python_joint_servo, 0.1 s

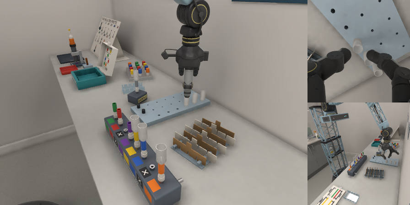R joints 2 78 0 74 4 27 -60, 820 -22 97, 3 3 -100, 59 81 4, 28, tips 0 -26 175, 30 125 157, 0 25 178, -30 125 157. Torso joints 858. Base. Camera 405 -584 434, 37 78 -50, 90 -44 -2
arm.servo_j([0.039, 1.362, -0.003, 1.286, 0.072, 0.470, -1.047])
arm.gripper.move(0.028)
arm.move_thumb(0.000, -0.026, 0.175)
arm.move_index(0.030, 0.125, 0.157)
arm.move_middle(0.000, 0.025, 0.178)
arm.move_ring(-0.030, 0.125, 0.157)
torso.move(0.858)
base.move(0.000, 0.000, 0.000)

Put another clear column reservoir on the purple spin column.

arm.servo_j([0.039, 1.375, -0.002, 1.277, 0.072, 0.465, -1.047])
